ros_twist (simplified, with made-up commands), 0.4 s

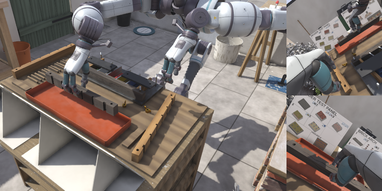R 988 2 942, 0 0 -100, 100 1 0, 22, tips 22 37 153, 30 79 154, 6 80 154. L 719 297 991, 0 0 -100, -100 0 0, 49, tips 21 -23 153, 30 -93 155, 6 -92 154. Base. Camera 1564 713 1571, -67 -44 -60, -58 81 4

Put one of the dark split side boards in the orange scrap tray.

right_twist: {linear: {x: 0.003, y: 0.001, z: -0.079}, angular: {x: 0.01, y: -0.01, z: -0.02}}
right_gripper: {position: 0.007}
right_thumb: {thumb_x: 0.000, thumb_y: 0.000, thumb_z: 0.000}
right_index: {index_x: 0.000, index_y: 0.000, index_z: 0.000}
right_middle: {middle_x: 0.000, middle_y: 0.000, middle_z: 0.000}
left_twist: {linear: {x: 0.000, y: 0.000, z: 0.000}, angular: {x: 0.00, y: 0.00, z: 0.00}}
left_gripper: {position: 0.050}
left_thumb: {thumb_x: 0.000, thumb_y: 0.000, thumb_z: 0.000}
left_index: {index_x: 0.000, index_y: 0.000, index_z: 0.000}
left_middle: {middle_x: 0.000, middle_y: 0.000, middle_z: 0.000}
cmd_vel: {linear: {x: 0.000, y: 0.000}, angular: {z: 0.000}}
